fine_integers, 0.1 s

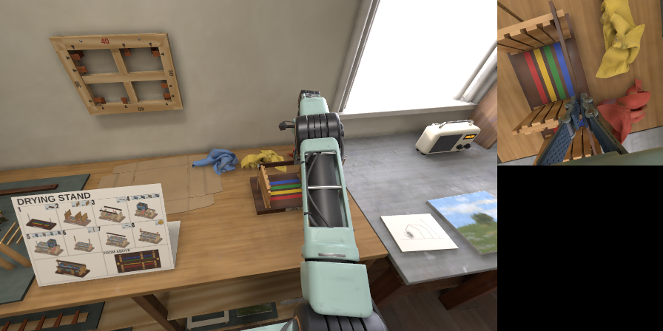R 689 -197 131, 0 0 -100, 100 -1 0, 5. Base. Camera 2 123 746, 74 -11 -67, -15 -99 0
68927,-19684,13074,22272,22153,62,476,0,0,0

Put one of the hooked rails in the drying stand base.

68923,-19683,12875,22288,22150,32,0,3,20,1
